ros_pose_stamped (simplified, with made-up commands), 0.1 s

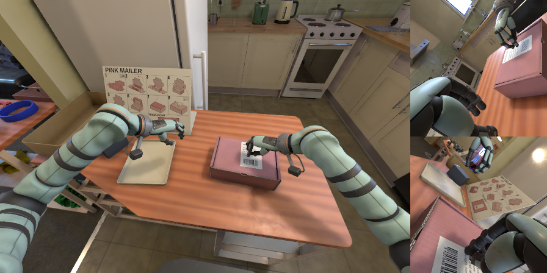R 508 -87 904, 13 28 -95, 41 86 31, 0, tips 11 38 101, 20 41 105, 2 43 106. L 487 172 966, 24 -14 -96, -64 72 -26, 26, tips 13 -20 105, 17 -59 105, 3 -59 105. Base. Head 9 38. Camera 156 13 1347, 68 12 -73, 15 -99 -2
right_pose: {position: {x: 0.5084, y: -0.0874, z: 0.9035}, orientation: {x: 0.220, y: 0.963, z: 0.152, w: 0.035}}
right_gripper: {position: 0.0000}
right_thumb: {thumb_x: 0.0105, thumb_y: 0.0384, thumb_z: 0.1005}
right_index: {index_x: 0.0204, index_y: 0.0409, index_z: 0.1052}
right_middle: {middle_x: 0.0019, middle_y: 0.0426, middle_z: 0.1059}
left_pose: {position: {x: 0.4866, y: 0.1715, z: 0.9661}, orientation: {x: -0.357, y: 0.924, z: -0.106, w: 0.086}}
left_gripper: {position: 0.0263}
left_thumb: {thumb_x: 0.0130, thumb_y: -0.0200, thumb_z: 0.1048}
left_index: {index_x: 0.0174, index_y: -0.0587, index_z: 0.1055}
left_middle: {middle_x: 0.0035, middle_y: -0.0591, middle_z: 0.1049}
base: {forward: 0.0000, left: 0.0000, turn_left: 0.000}
head: {pan: 0.149, tilt: 0.663}

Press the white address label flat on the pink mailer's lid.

right_pose: {position: {x: 0.4917, y: -0.0858, z: 0.8971}, orientation: {x: 0.219, y: 0.963, z: 0.152, w: 0.034}}
right_thumb: {thumb_x: 0.0105, thumb_y: 0.0394, thumb_z: 0.1015}
right_index: {index_x: 0.0204, index_y: 0.0399, index_z: 0.1052}
right_middle: {middle_x: 0.0019, middle_y: 0.0425, middle_z: 0.1060}
left_pose: {position: {x: 0.4863, y: 0.1715, z: 0.9662}, orientation: {x: -0.357, y: 0.924, z: -0.106, w: 0.087}}
left_gripper: {position: 0.0268}
left_index: {index_x: 0.0173, index_y: -0.0582, index_z: 0.1055}
base: {forward: 0.0000, left: -0.0001, turn_left: 0.000}
